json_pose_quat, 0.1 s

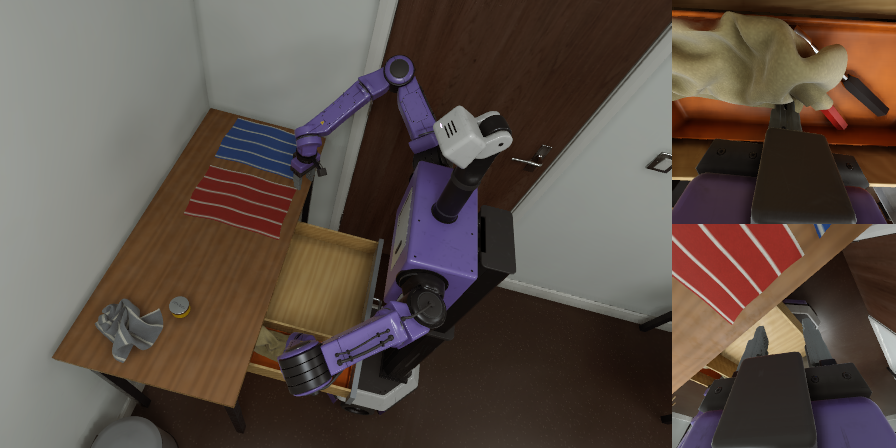R 457 -254 282, 0 0 -100, -50 -87 0, 51. L 318 299 17, 0 0 -100, -99 15 0, 2. Base. Camera 302 655 1365, 0 -58 -82, -97 -20 14
{"right": {"position": [0.457, -0.254, 0.282], "rotation": [0.000, 0.966, -0.259, -0.002], "gripper": 0.051}, "left": {"position": [0.318, 0.299, 0.017], "rotation": [0.002, -0.651, 0.759, -0.001], "gripper": 0.002}, "base": [0.000, 0.000, 0.000]}

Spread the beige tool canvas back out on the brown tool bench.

{"left": {"position": [0.318, 0.300, 0.024], "rotation": [0.002, -0.655, 0.756, -0.001], "gripper": 0.003}}
